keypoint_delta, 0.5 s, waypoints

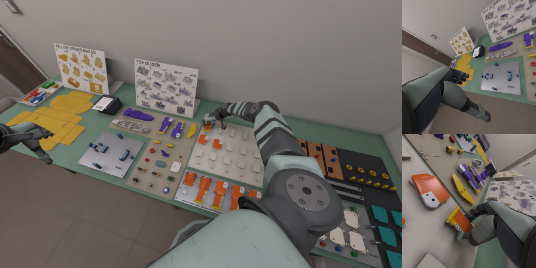R 46 729 582, -2 100 7, -96 -4 29, 32, tips 12 16 104, 20 60 105, 6 60 105, -8 34 52. L -425 360 213, 0 100 0, 52 0 -85, 81, tips 13 10 103, 18 -89 104, 3 -89 105, -11 -90 102. Base. Head -31 54. Camera 749, 0 81 58, 100 0 0

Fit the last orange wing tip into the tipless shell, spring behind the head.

R491447467484499503513499495t503523494i499488497m499489496r500500497 L500500499499500501499500501 B499500500
